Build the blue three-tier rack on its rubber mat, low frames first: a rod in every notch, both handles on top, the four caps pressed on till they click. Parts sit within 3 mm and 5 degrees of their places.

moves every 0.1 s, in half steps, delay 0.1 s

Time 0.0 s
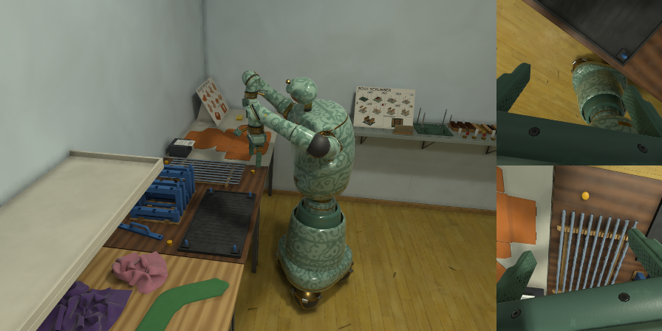C527 R506671717500600499522499403110e508633788 L510676609500600499477501597110e569640571

hold
L505500497499500503500
L510502490501502506500
R503498501 L518504479500504512500
L527506467500506516500
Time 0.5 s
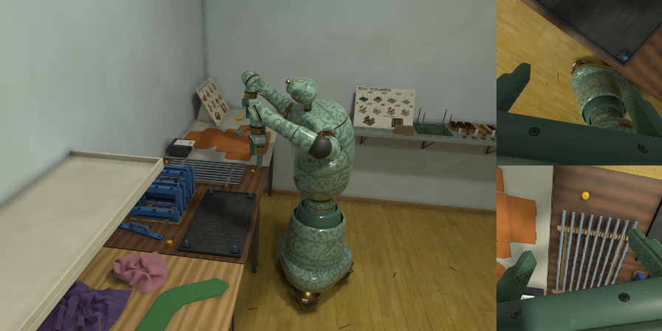C527 R506671717500600499522499403110e508633788 L511677608497600500478500598110e570641570

L538506456499506523500
L546508447499508530500
L551510440498510533500
L554512436499510535500
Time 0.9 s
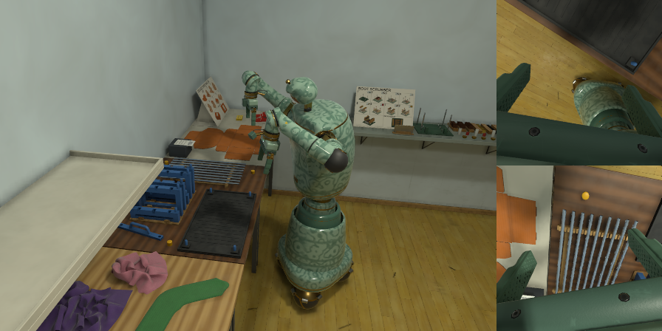C527 R506671717500600499522499403110e508633788 L520678598478597499484497599110e585651563

L556510432497510536500
L557510434494510535500
L557510434494510535500
L555508435494508535500e604600536
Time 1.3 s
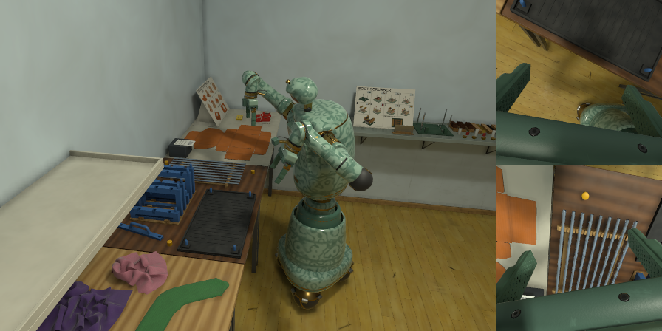C527 R507671717500600499522499403110e508633788 L531681584453588500493497600110e611670561

L562508438495508532500
L567508444494506526500e580584554
L578508447489502517500
L588508456487500510500
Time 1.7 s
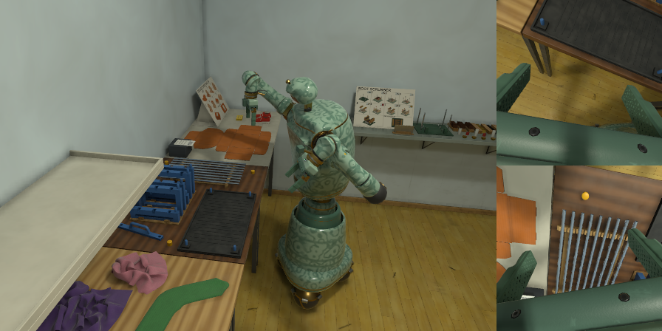C527 R507671717500600499522499403110e508633788 L545682570434575499498500600110e631690570

L594508464488498500500e548540549
L598508471488496491500e545522544
L592506476487496489500e543508540
L577504482490496490500e535502533
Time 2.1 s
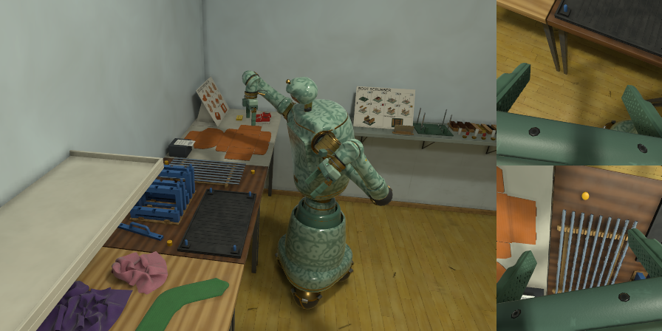C527 R507671717500600499522499403110e508633788 L566684563435575490497510599110e643700582

L558504486492496490500
L541502491496498493500
L522500495497500495500
R500500500 L508500498
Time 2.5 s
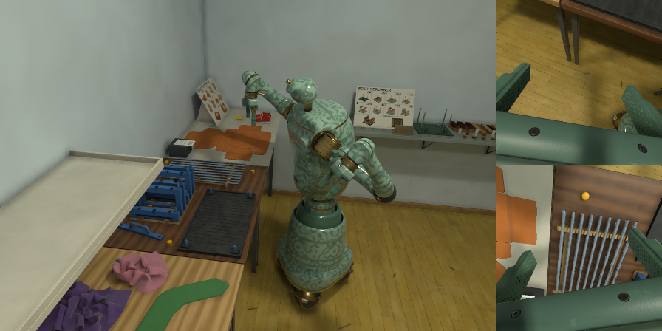C527 R507671717500600499522499403110e508633788 L577685560439578486495515599110e649700588

hold
hold
hold
B500504503
B501515510
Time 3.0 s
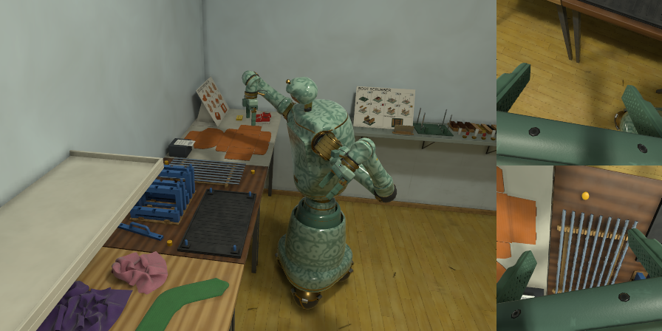C527 R507671717500600499522499403110e508633788 L577685560440578485496515599110e649700588

B502528519
B503538527
B503545532
B503546533
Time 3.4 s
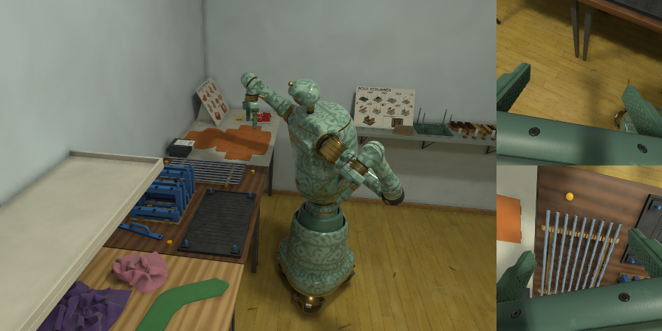C527 R508671702500600499527499404110e506633772 L586685549441578482491515598110e657700580

B503541530
B503532523
B502520514
hold
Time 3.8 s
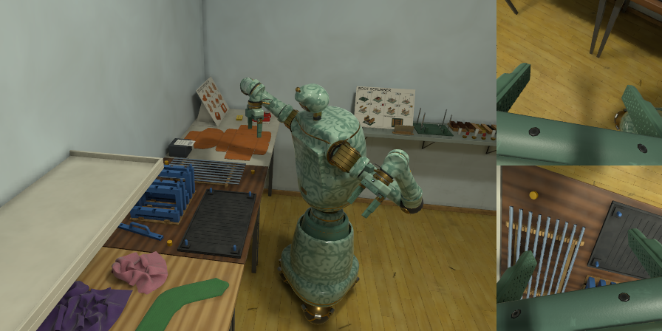C527 R511671675500600500535500406110e503633746 L603685530442578477482515597110e670700568

hold
hold
hold
hold
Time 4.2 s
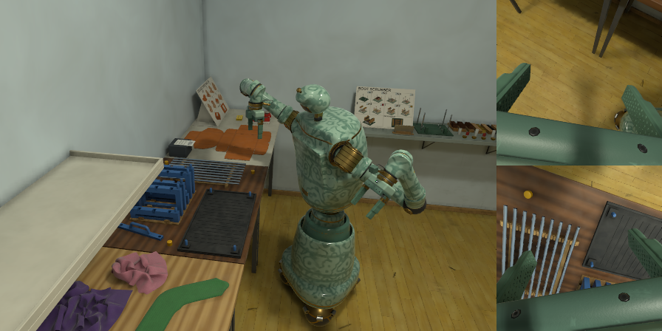C527 R511671674500600499536499407110e503633743 L604685529442578476481515597110e672700567

hold
hold
hold
hold
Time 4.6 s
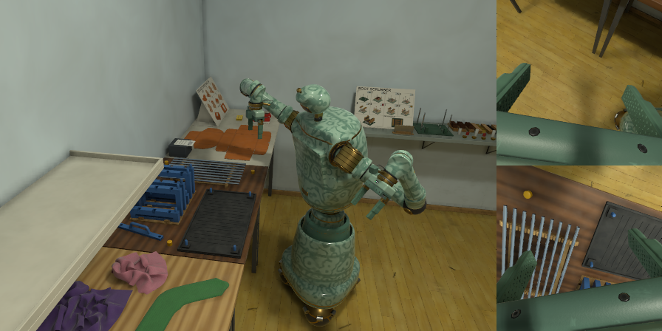C527 R511671673500600499536499407110e503633743 L604685528442578477481515597110e672700567

R499500498
R492500490500502500500
R479502475499506498500
R461508455497510499500e492494465
R443516438498516501500e491492450
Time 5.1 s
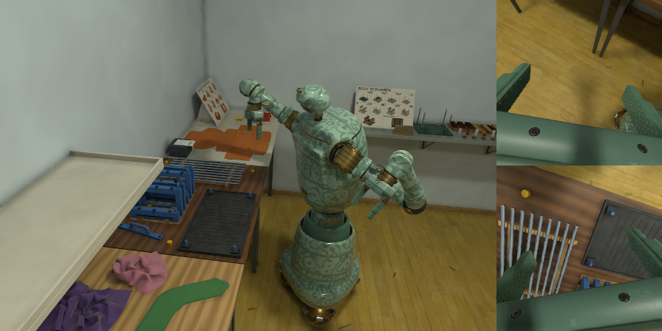C527 R509671671501600499534499406110e502633741 L604685528442578477481515597110e672700567

R423522424497520504500e488494433
R405532415497524506500e488498424
R392540416498526513500e492498415
R379546418499528519500e494502407
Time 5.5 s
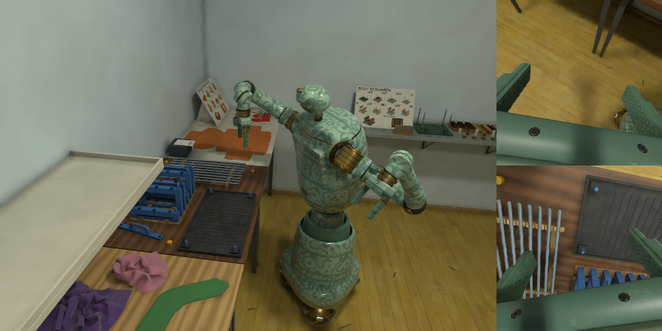C527 R494676655499600498521498402110e500631728 L604685528442578476481515597110e672700567

R371546425501528527500e500506406
R366542435502526533500e504512404
R370530446502524537500e511514412
R378516458502520540500e513514417
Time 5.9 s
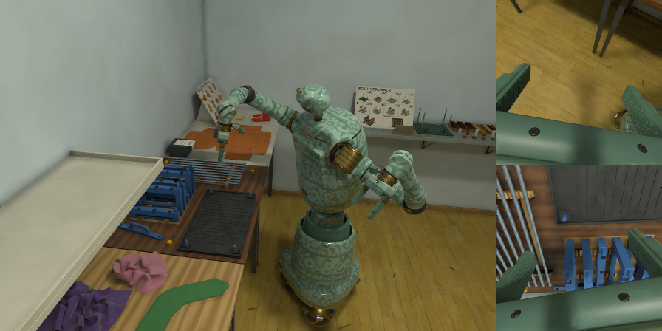C527 R467685640483599502501502400110e500633707 L604685528442578476481515597110e672700567

R395502467500516541500e515512432
R411492472501512538500e516514443
R433484478501506531500e512514452
R452484483500504525500e511508466
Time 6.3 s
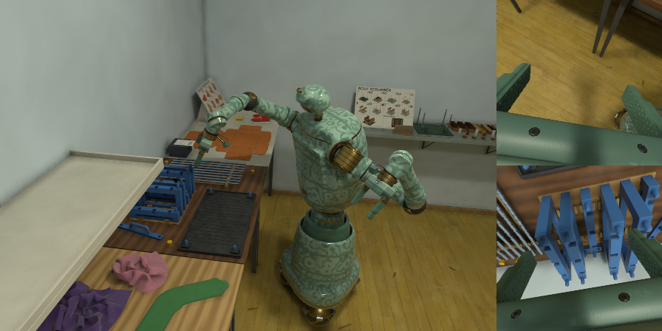C527 R444687632458591507487502401110e503636691 L604685528442578476481515597110e672700567

R470488491500502516500
R489492497
hold
R500498500
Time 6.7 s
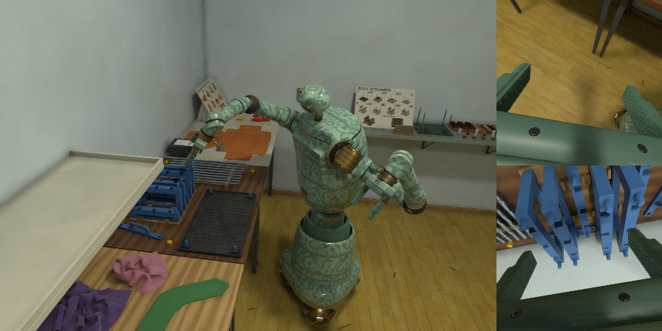C527 R438685629448585508485501401110e505638686 L604685528442578477481515597110e672700567

hold
hold
hold
R500510500498500501460
R500524500498500501460
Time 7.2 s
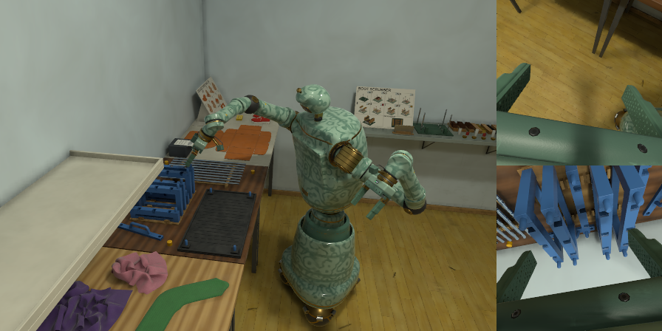C527 R437685629448585508485500401110e505638686 L604685528442578477481515597110e672700567

R501542502500500500460
R501558502500500500460
R501576502500500500468
R501590502
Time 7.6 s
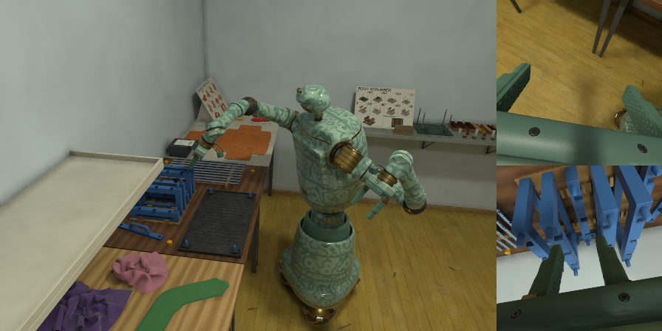C527 R437695629448585508485500401036e503640687 L604685528442578477481515597110e672700567

R501594502
R501592502498500501500
R501582502
R500568500
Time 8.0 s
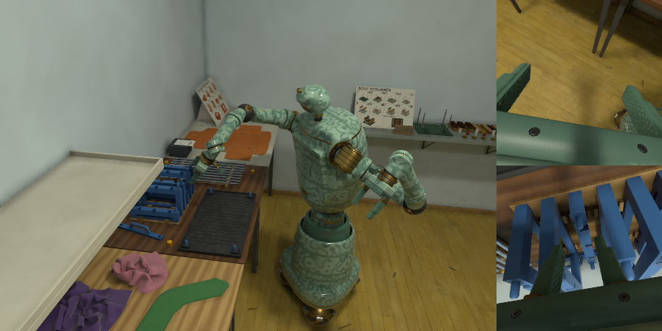C527 R437715630448585508485500401036e499649687 L604685528442578477481515597110e672700567

R502548499
R503530501
R501514502
hold
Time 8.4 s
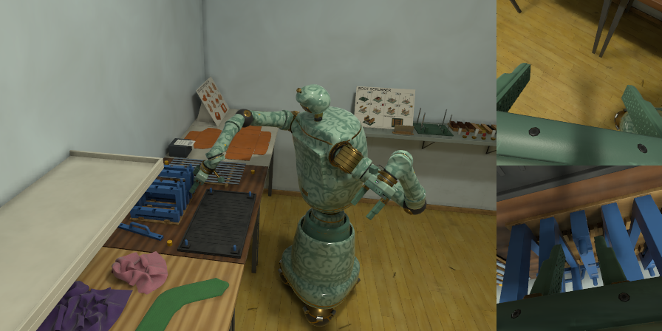C527 R437725630447585508485499401036e498655687 L604685528442578477481515597110e672700567

hold
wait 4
R503496501
hold
R500498500
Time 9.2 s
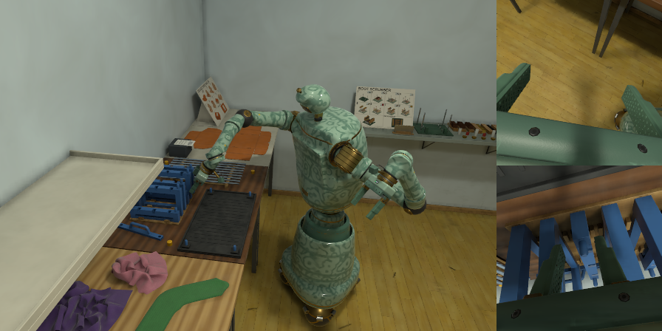C527 R437725630447585507485499401036e498656687 L604685528442578477481515597110e672700567

hold
R500500500
R496504500
R491512500
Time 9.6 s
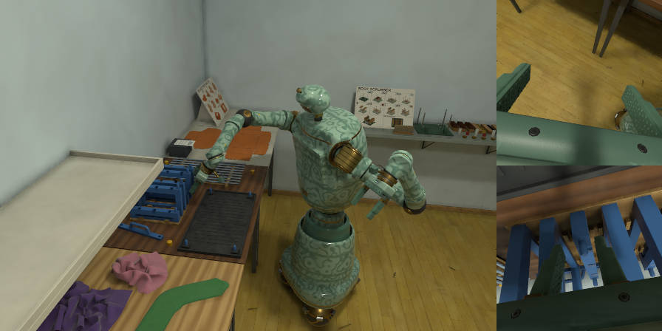C527 R437725630447585507485499401036e498656686 L604685528442578477481515597110e672700567

R483524503
R477532504
R474536503
R476536502
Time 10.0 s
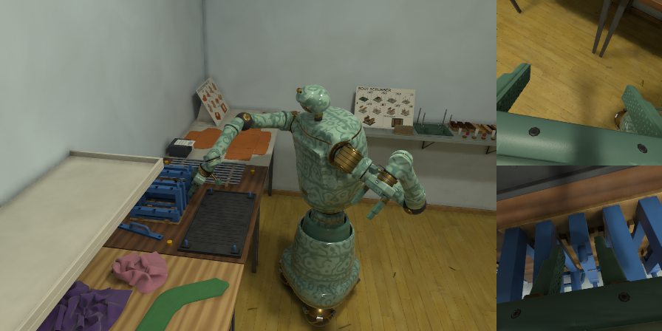C527 R434730630448585508485500401036e497661685 L604685528442578477481515597110e672700567

R479534503e500546491
R481532503e501544490
R484528504e504534491
R489518501e502524492
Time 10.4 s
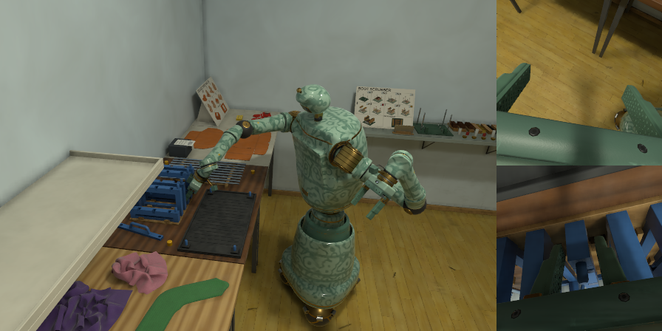C527 R429737631448585508485500401036e498670683 L604685528442578477481515597110e672700567

R496508500
hold
hold
R501498502500502500464
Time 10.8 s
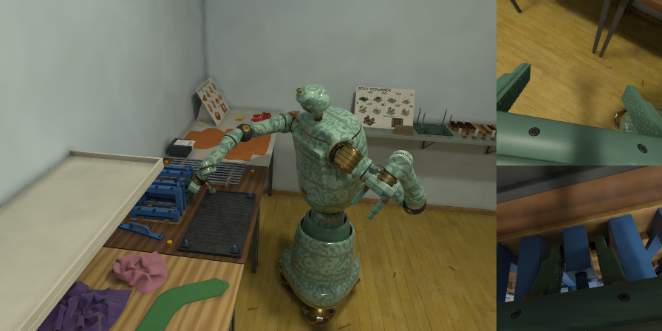C527 R427740631448585508485499401036e498673682 L604685528442578477481515597110e672700567

hold
hold
hold
R500498500
R504488500
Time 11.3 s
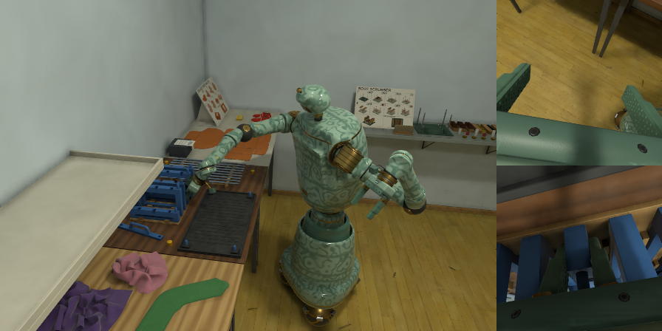C527 R427740631448585508484499401024e498673682 L604685528442578477481515597110e672700567

R511474499
R520452498
R529434498501500502500
R535418497
